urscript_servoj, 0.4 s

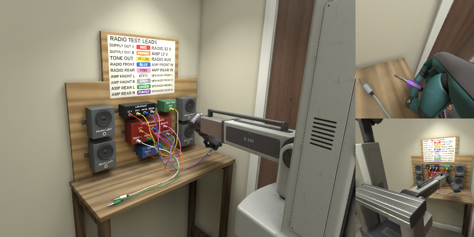R joints 4 85 157 -40 -87 134, 699 -184 939, 37 -19 -91, -60 -79 -7, 0, tips 18 37 104, 19 59 103, 7 32 70, -8 29 64, -17 31 56. Torso joints 679. Base. Camera -273 644 1419, 83 -50 -24, -51 -86 2
servoj([0.0768, 1.4831, 0.157, -0.6913, -1.5243, 2.3474])
rq_move(255)
set_thumb([0.018, 0.037, 0.104])
set_index([0.019, 0.059, 0.103])
set_middle([0.007, 0.032, 0.070])
set_ring([-0.008, 0.029, 0.064])
set_little([-0.017, 0.031, 0.056])
set_torso([0.679])
set_base([0.000, 0.000, 0.0000])

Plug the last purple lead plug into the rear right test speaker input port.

servoj([0.0891, 1.4878, 0.157, -0.6781, -1.3184, 2.0934])
rq_move(253)
set_thumb([0.022, 0.063, 0.083])
set_index([0.025, 0.035, 0.082])
set_ring([-0.008, 0.029, 0.062])
set_little([-0.016, 0.031, 0.056])
set_base([0.000, 0.000, -0.0001])
